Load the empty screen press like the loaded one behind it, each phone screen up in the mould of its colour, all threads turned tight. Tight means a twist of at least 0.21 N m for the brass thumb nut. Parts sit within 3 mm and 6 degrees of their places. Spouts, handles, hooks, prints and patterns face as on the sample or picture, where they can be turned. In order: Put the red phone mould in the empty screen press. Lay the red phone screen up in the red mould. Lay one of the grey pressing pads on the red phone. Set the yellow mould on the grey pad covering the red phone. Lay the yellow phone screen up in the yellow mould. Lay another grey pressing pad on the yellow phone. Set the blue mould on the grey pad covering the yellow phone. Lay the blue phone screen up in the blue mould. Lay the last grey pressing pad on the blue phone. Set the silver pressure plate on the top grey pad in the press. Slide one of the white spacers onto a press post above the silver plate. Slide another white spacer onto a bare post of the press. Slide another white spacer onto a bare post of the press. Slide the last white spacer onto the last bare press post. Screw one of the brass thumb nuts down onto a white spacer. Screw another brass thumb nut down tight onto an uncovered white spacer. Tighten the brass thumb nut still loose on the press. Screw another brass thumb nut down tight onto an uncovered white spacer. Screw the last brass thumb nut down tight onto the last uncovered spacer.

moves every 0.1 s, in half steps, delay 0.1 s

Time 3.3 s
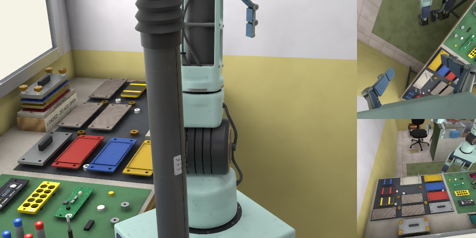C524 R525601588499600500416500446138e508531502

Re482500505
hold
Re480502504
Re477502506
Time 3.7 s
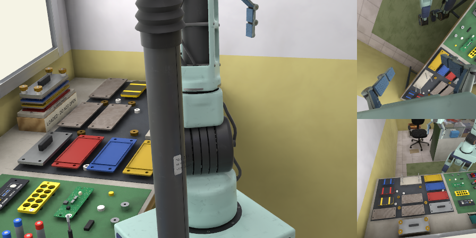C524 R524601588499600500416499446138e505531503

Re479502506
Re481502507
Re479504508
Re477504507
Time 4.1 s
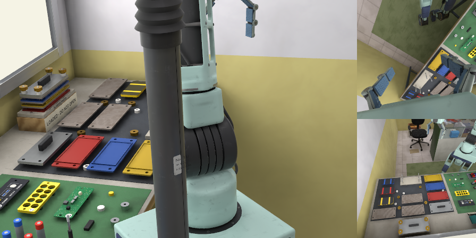C524 R525601588499600500416500446138e500531504

R490500497500498500500
R471500491500496500500e490498486
R446500485500492500500
R419500477500486500500
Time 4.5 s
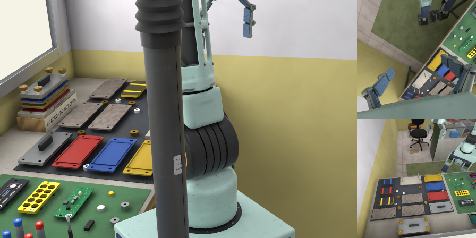C524 R522601588499600500417499445138e496532504

R404500471500482500500
R401500467500480500500
R402500466500478500500
R404500460500476500500
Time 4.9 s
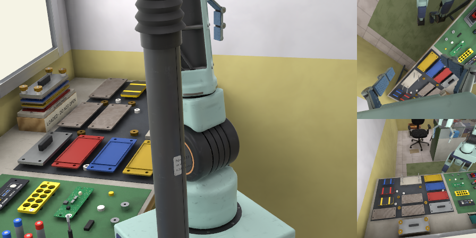C524 R502601582500600500424500435138e499529493

R404500452498476501500
R408498446498478501500
R411500441499478502500
R415500436499478502500
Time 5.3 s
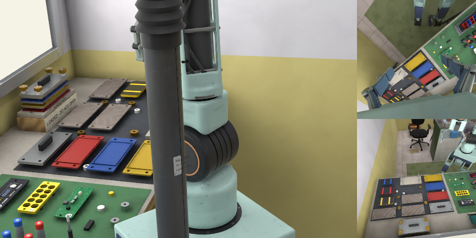C524 R482601571500600500437500422138e503528486

R421500436499480502500
R429500438498482499500
R443500449498486501500
R459500462499492502500
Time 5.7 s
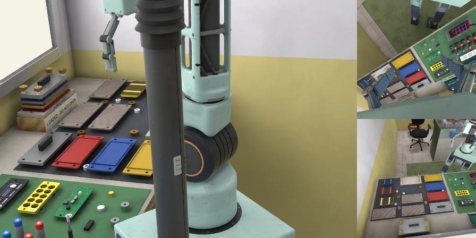C524 R464601557501600501450501414138e508528481

R477500478499496502500
hold
hold
hold
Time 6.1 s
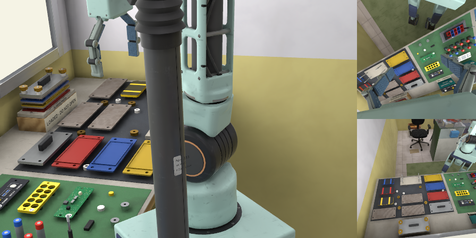C524 R458601551500600501454501411138e509528480

hold
hold
hold
Re508500507
hold
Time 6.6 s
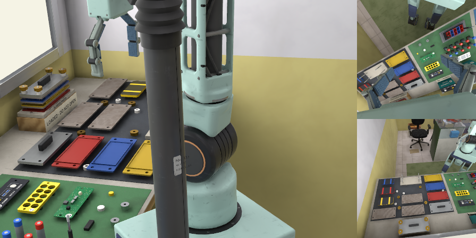C524 R458601552500600500453500411138e509528480

hold
R500500500
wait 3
B500499501
B501497502
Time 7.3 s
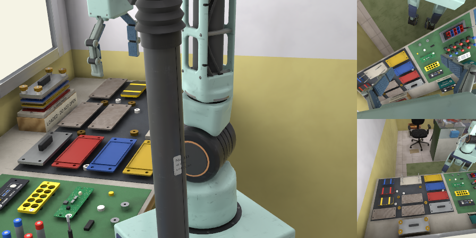C524 R458601552500600500453500412138e510528481

B502495503
B503493504
B503491505
B504489506
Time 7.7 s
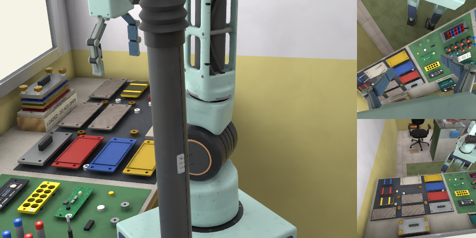C524 R459601553500600500454500411138e512528482

B504487508
B505485509
B506483510
B507482511
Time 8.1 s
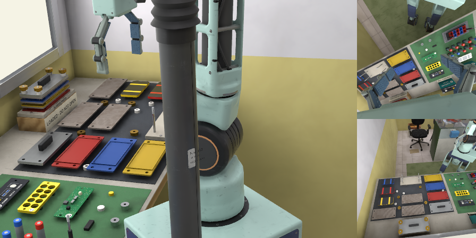C524 R461601556500600500456500410138e515528487

B507480512
B508478513
B509476514
B509474515
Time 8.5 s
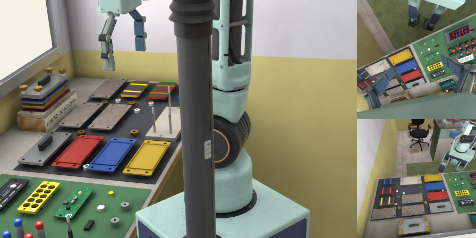C524 R463601562500600500460500409138e520528494

B509473516
B510472517
B511471517
B512469518
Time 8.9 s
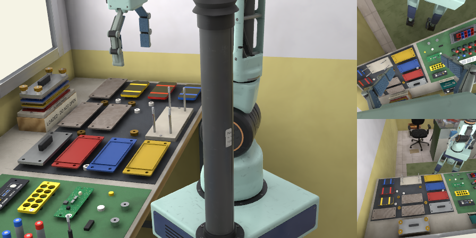C524 R467601569500600500464500407138e527528505

B512468519
B512467520
B513465521
B513464522
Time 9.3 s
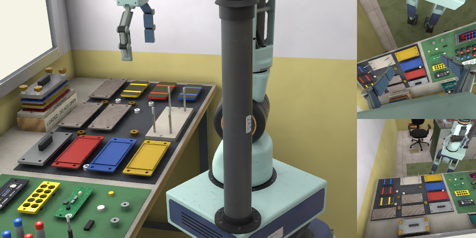C524 R470601579500600500470500405138e534528518

B513464521
B514463522
B514462523
B514461523
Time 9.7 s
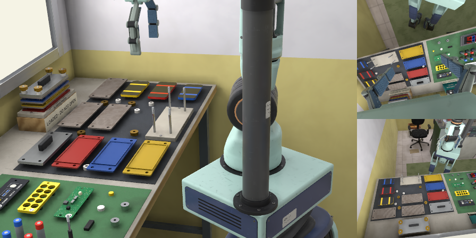C524 R473601590500600500476500403138e541528533

B515461523
B515460524
B515460524
B515460524
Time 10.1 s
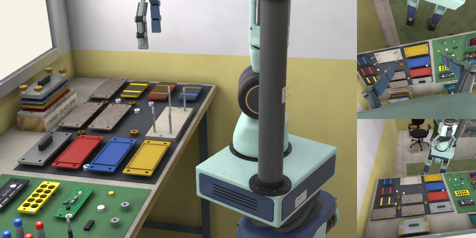C524 R476601602500600500483500401138e547528550

B515460524
B515460524
B515460523
B514461523
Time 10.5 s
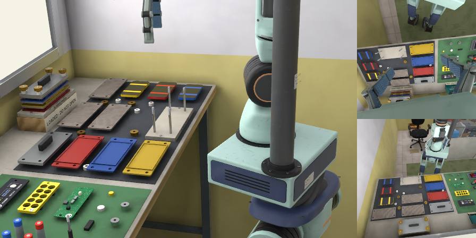C524 R478601614500600500490500400138e553528568

B514461524
B514461523
B514462522
B514463522
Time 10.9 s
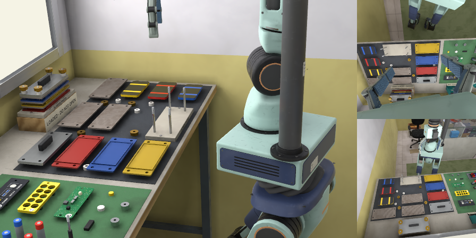C524 R479601627500600500497500400138e557528586

B514463522
B513464522
B513464522
B513466520
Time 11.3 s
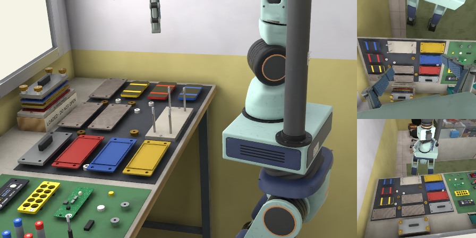C524 R479601638500600500504500400138e559528603

B512467519
B512468519
B511470518
B511471517
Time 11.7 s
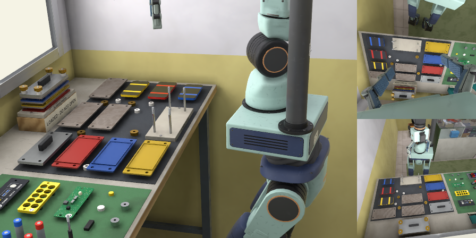C524 R478601649500600500510500401138e561528618

B510472517
B510474516
B509475515
B508476514
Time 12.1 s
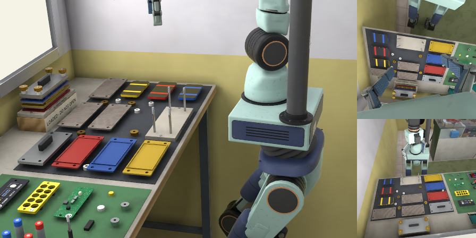C524 R477601656500600500515500401138e561528631

B507478513
B507480512
B507482511
B506484509
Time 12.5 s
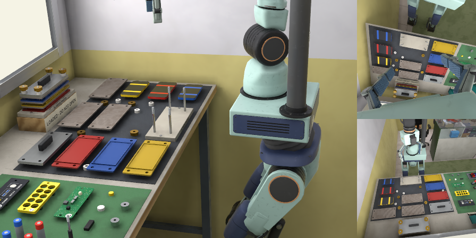C524 R476601664500600500520500402138e561528642

B505486508
B504488508
B504490507
B503491505
